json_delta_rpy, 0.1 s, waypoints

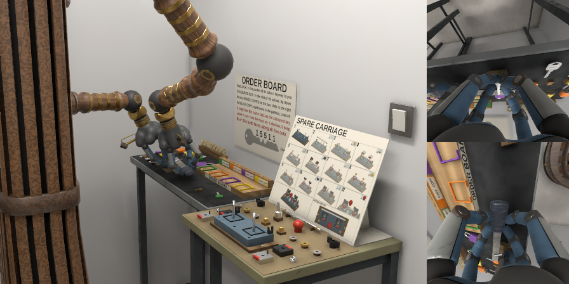R 472 226 44, 36 3 -93, -60 77 -21, 36, tips 0 -30 175, 26 8 175, 4 26 177, -25 -6 176. L 445 359 37, 44 -8 -89, -49 81 -32, 10, tips 0 9 178, 11 -2 179, -1 -20 180, -21 1 180. Base. Camera -354 -1538 598, 46 86 -23, 88 -47 0

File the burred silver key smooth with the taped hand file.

{"right": {"position": {"x": -3.6, "y": -5.4, "z": -0.3}, "rotation": {"roll": 0.7, "pitch": -0.1, "yaw": -0.1}, "grip": 0.11, "thumb": {"thumb_x": 1.0, "thumb_y": 18.3, "thumb_z": -10.1}, "index": {"index_x": -17.9, "index_y": -22.8, "index_z": -10.8}, "middle": {"middle_x": -17.9, "middle_y": -24.2, "middle_z": -16.0}, "ring": {"ring_x": 21.1, "ring_y": 20.7, "ring_z": -13.2}}, "left": {"position": {"x": -0.9, "y": 1.9, "z": -2.0}, "rotation": {"roll": 0.0, "pitch": 0.2, "yaw": -0.1}, "grip": 0.00, "thumb": {"thumb_x": 0.0, "thumb_y": -12.3, "thumb_z": -8.0}, "index": {"index_x": -21.6, "index_y": 2.2, "index_z": -13.9}, "middle": {"middle_x": 0.9, "middle_y": 22.5, "middle_z": -13.3}, "ring": {"ring_x": 20.3, "ring_y": -1.0, "ring_z": -12.2}}, "base": {"forward": 0.0, "left": -0.2, "turn_left": 0.0}}
